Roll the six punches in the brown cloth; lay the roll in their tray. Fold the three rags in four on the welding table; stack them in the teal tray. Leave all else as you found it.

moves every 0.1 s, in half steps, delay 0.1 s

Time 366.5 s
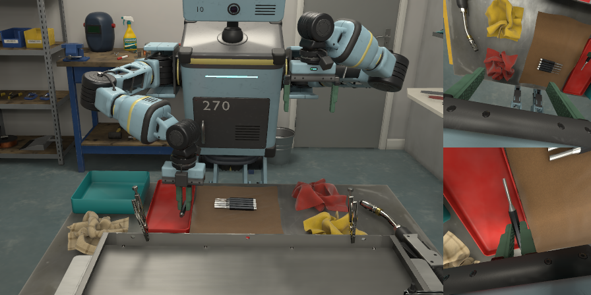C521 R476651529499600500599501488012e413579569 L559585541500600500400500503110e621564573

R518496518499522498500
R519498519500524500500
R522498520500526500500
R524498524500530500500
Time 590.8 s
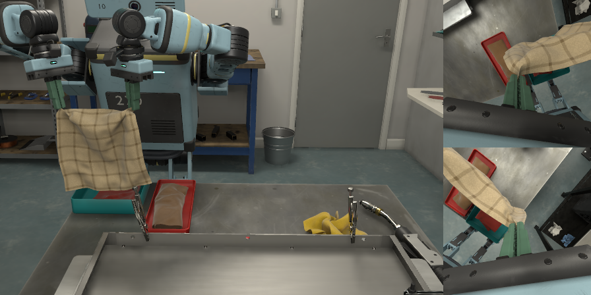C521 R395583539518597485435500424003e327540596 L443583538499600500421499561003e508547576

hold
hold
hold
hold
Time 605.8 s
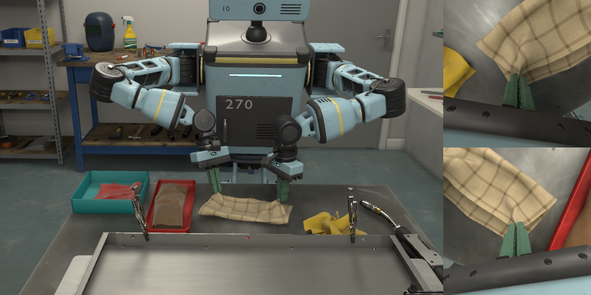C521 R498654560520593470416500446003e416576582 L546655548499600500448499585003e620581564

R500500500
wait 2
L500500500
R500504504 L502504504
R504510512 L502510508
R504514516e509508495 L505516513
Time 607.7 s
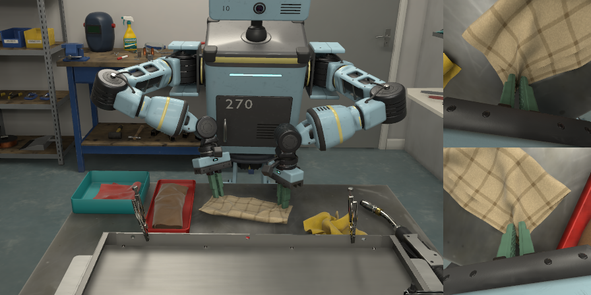C521 R499661565520593470416500446008e418581581 L548663553499600500447500585009e621585565

R495500503 L507500501
R495500503500500500508 L507500501500500500508
R495500503 L506500499
R495500503500500500506 L506500499500500500506
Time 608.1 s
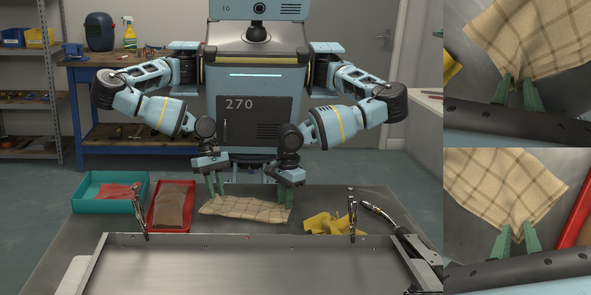C521 R498661566520593470416500446023e417581582 L549663553499600500447500585023e622585566

R495500503 L506500499
R494500501500500500503 L505500502500500500503
R496500500 L504500500
R498500501
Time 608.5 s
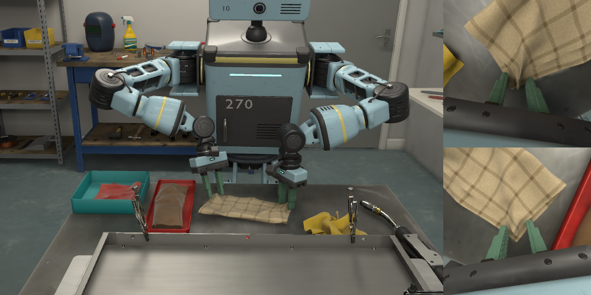C521 R497661566520593470416500446032e415581583 L550663553499600500447500585032e624585566

hold
hold
R497488504 L503490501
R496476505500500500503 L505478502500500500503
R494466505 L506466503
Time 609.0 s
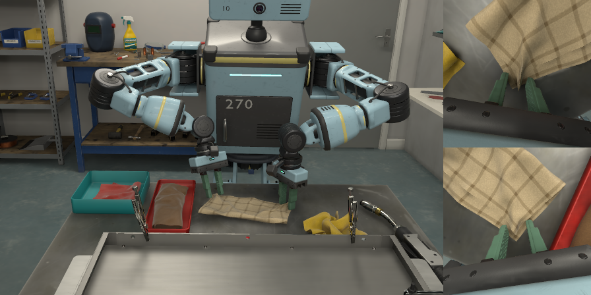C521 R497660567520593470416500446032e415581584 L551662553499600500447500585032e624584566

R492464506500500500503e491472509 L506464503
R494468505e490470507 L507468501
R496476505 L505476502
R497486504 L503486501
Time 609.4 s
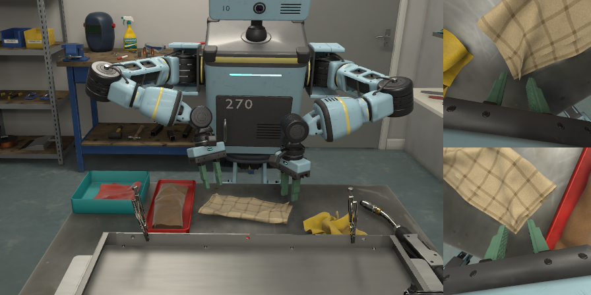C521 R495653568520593469416500446036e413575585 L552655553499600500447500585035e627580567

hold
L500500500
hold
R502500499500502500500
R499500494505506502500 L500498500498494501500e500492500
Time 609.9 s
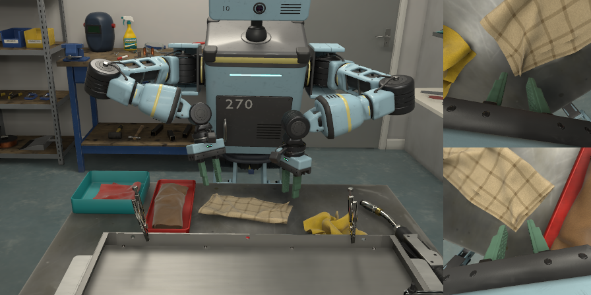C521 R495651568520593470416500446036e412574586 L553653553499600500447500585035e627580567

R497498486510512502503 L497496499497488504503
R499496480513516503500 L497496499496484505500
R498498479515520503500 L497496499495482503500
R499498476518522504500 L496494497493480504500
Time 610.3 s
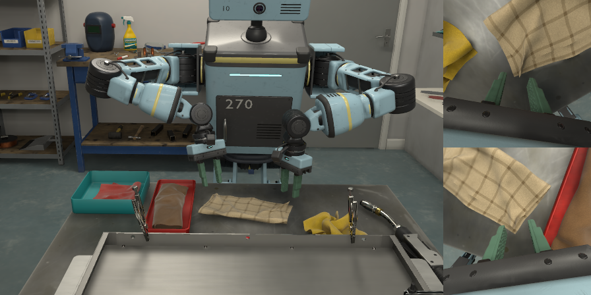C521 R495651566516595474412502453039e414573585 L552652553497600498441500581038e628579567

R498496474520524503500 L495494498494478505500
R499496471520526503500 L495496498492476506500
R500496469522528504503 L493496499492474506504
R500496469522528504500 L493494499492472506500
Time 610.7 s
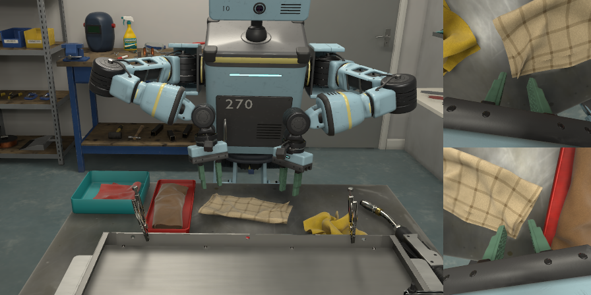C521 R494650560511598486405506470039e417572582 L551651553495600492429502570038e629579568

R500496469522528504500e528494484 L493494499492472506503
R500496469522528504500 L493494499492474506500
R500496469522528504500 L491494500492474506500
R500498470522526504500 L491496500494476505500
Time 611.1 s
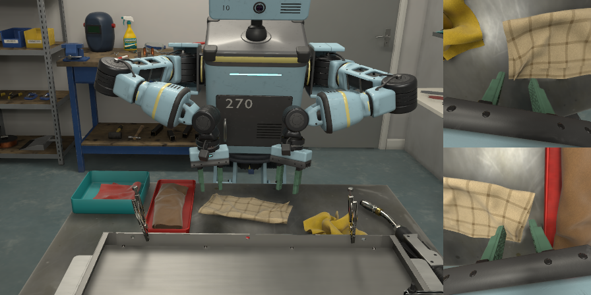C521 R494649554506600501401506492042e423571578 L550650553492599485416502554043e629579568

R501494472521526505503 L488494499494476505500
R502496474518524504500 L488496499494478505500
R502496474515520503500 L489496501493480504503
R502498474513518503500 L489496501495484503500
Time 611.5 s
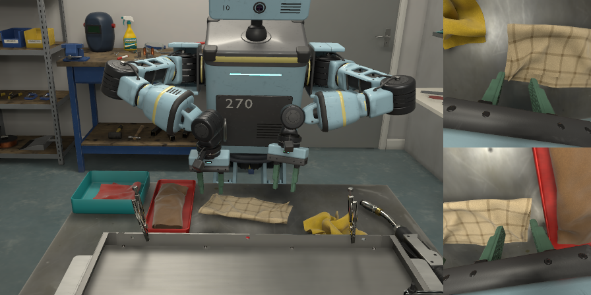C521 R495648548505599516401503512045e428573575 L547649553492597479407500538043e628580568

R504498478513516503500 L487496500495486503500
R504498482510512502500 L488498502496490502500
R504498487505506502500 L488500502498492501500
R510502488 L483502502
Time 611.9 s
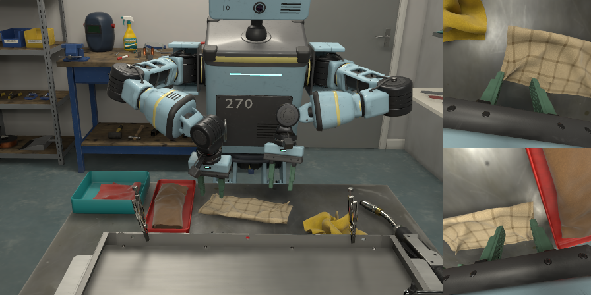C521 R495648543506597525403500524045e433574573 L545648553492596475404500528046e625580567

R518506491 L475504504
R531510491 L466510504e466502486
R543514491500502500500 L456514507e456506485
R553520493 L450518508e451512485
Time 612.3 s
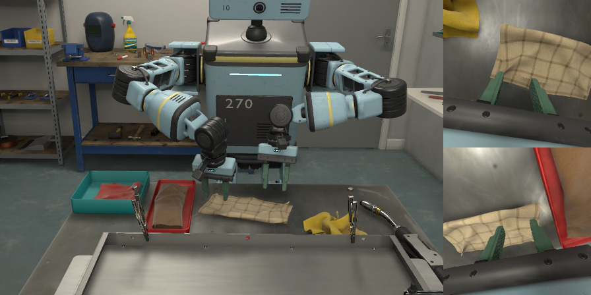C521 R499649540506597526403499524045e437575571 L540649554493596475403499526046e620581564

R557520493 L447518507e446514487
R558522495 L448522509e447516489
R554518495 L452518507
R543516496 L463514506
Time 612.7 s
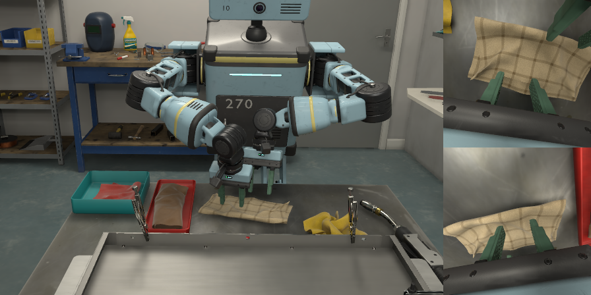C521 R511653539506596526403499525045e448579567 L529653556493596475403500526046e608584562

R529510496 L473510505
R515506499 L486506503
hold
hold
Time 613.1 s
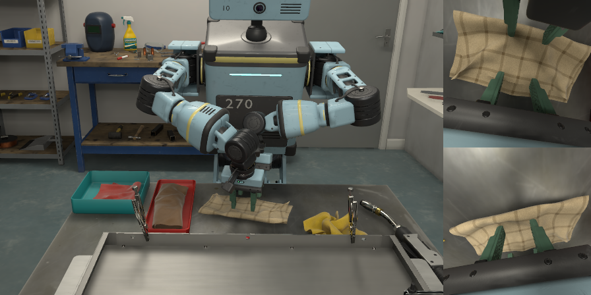C521 R518655538506596526403499525045e454581566 L523656557493596475403500526046e602586561

hold
hold
R500504500 L500504500
R500510500 L500510500
R502518499 L501516502
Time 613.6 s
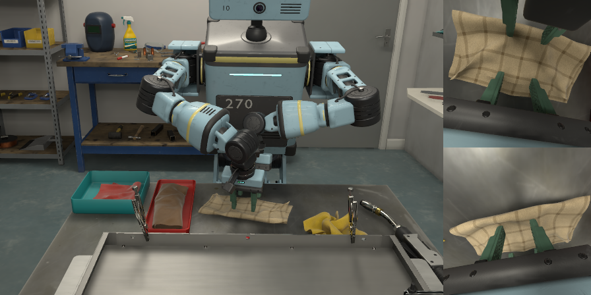C521 R518656538506596526403499525045e454581566 L523656557493596475403499526046e602586561

R502520499 L501520502
R500520500 L502522504
R499520498 L502522504
R500518500 L501516502
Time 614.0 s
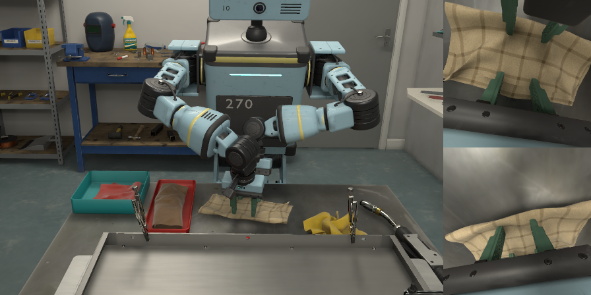C521 R518660538506596526403499525045e455584566 L523661557493596475403499526046e602589561

R502512499 L500512500
hold
R500504500
hold
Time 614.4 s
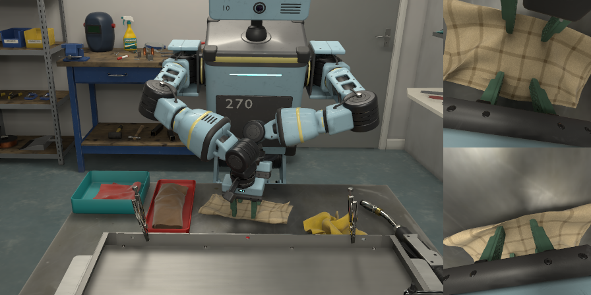C521 R518662538506596526403500525045e456585566 L523663557493596475403499526046e601590561

hold
R500504500500498500490 L502502499500500500490
R500504500500498500490 L502502499500500500490
R498504501500500500491 L500500500500500500490
R498504501
L500502500
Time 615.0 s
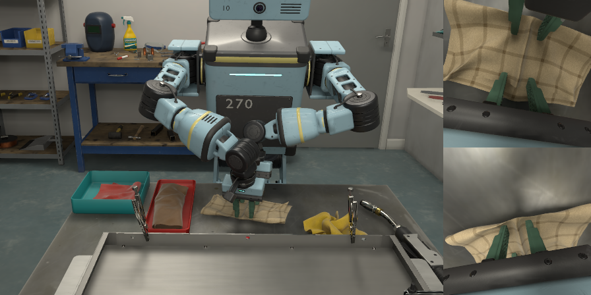C521 R518662538507596525403500525031e456585566 L523663557493596475403499526031e601590561

hold
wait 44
R498504501501500502490 L500500500500500500490
R498504501501500502490 L500500500500500500490
R498504501500500500490 L500502500500500500490
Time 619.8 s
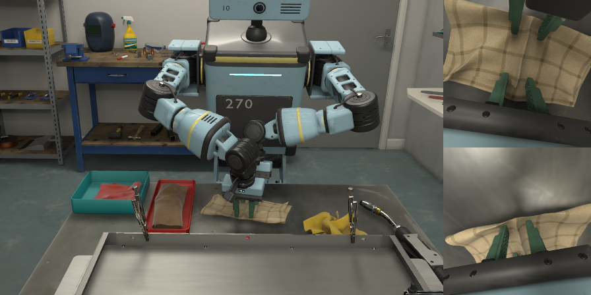C521 R518662538506596526403500525031e456585566 L523663558493596474403499526029e602590561

R498504501500500500495 L499502498500500500495
hold
L500500500500500500497
R500504500501500502497
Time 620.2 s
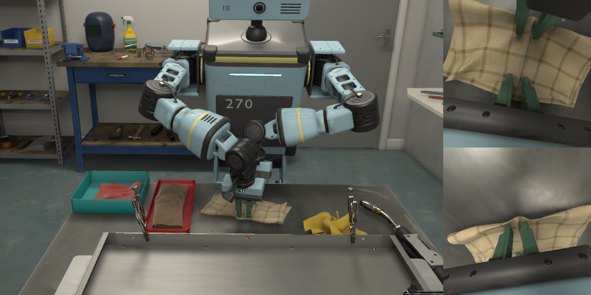C521 R518662538507596525403500525016e456585566 L523663558493596474403499526016e601590561

hold
R498504501
R498504501500500500493 L499502498500500500493
R498504501500500500493 L499502498500500500493
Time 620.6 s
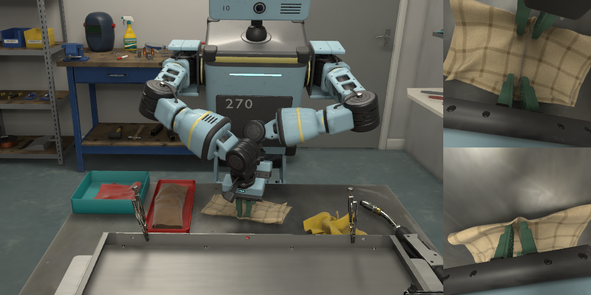C521 R518662538506596526403499525014e456585566 L523663558493596474403499526013e602590561

L500500500500500500495
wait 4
R500504500
hold
hold
hold
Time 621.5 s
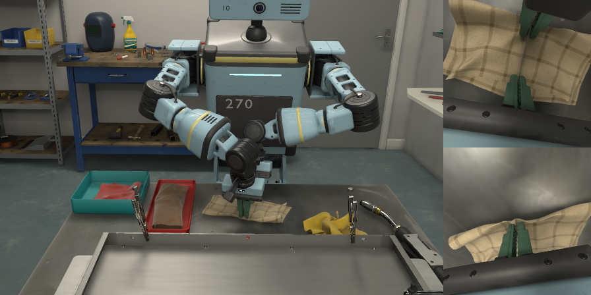C521 R518662538506596526403499525005e456585566 L523663558493596474403499526002e602590561

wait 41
L500502500500500500510
L500500500500500500504
hold
L499496498
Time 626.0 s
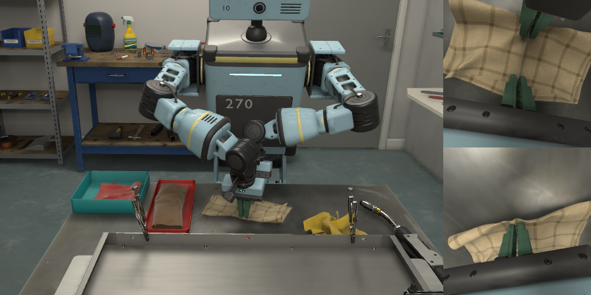C521 R518662538506596526403499525005e456585566 L523663558493596474403499526003e601590561

L499496498500500500513
L500494500
L502492504503500501522
L504488507504500500500
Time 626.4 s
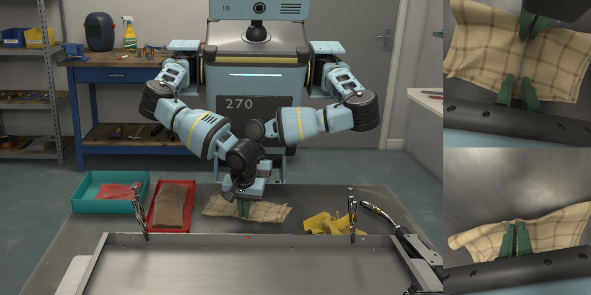C521 R518662538506596526403499525005e456585566 L523662558492596474403499526023e601590561

L505486509506500499509
L504486512507500496500
L505492513508500498504
L505496513508500498500
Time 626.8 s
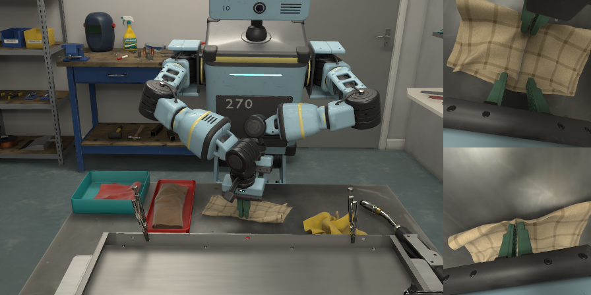C521 R518662538506596526403499525005e456585566 L524659560494598479403499526038e602588561

L506502512510500497500
L504508512512500496500
L505514509510500497500
L503514505506500499500
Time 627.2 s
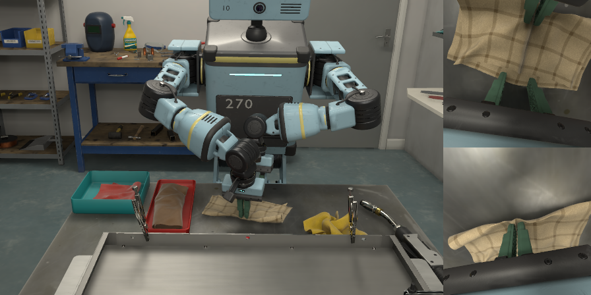C521 R518662538506596526403499525005e456585566 L525660563496599486403499526038e603589561

L502514504504500500500
L500514500
L500512500
L500510500
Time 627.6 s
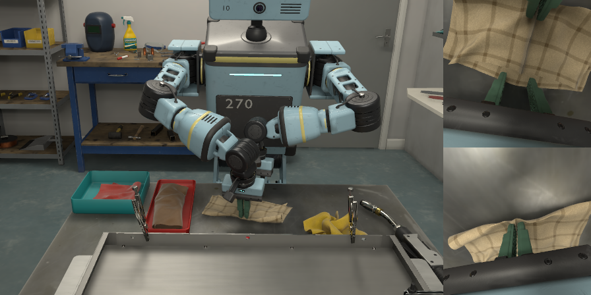C521 R518662538506596526403499525005e456585566 L525662563496599489403499526038e603591562

L500506500
hold
hold
L500504500500500500490
L500504500500500500490
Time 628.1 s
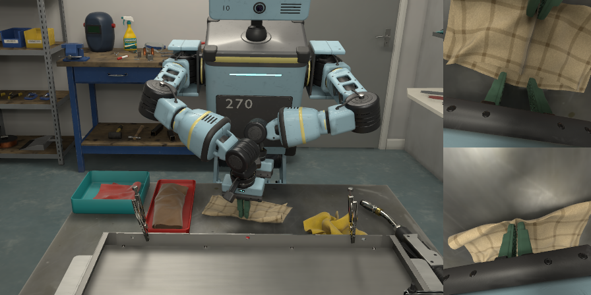C521 R518662538506596526403499525005e456585566 L525663563496599489403499526038e603591562

L500504500500500500490
L502504499500500500492
hold
hold
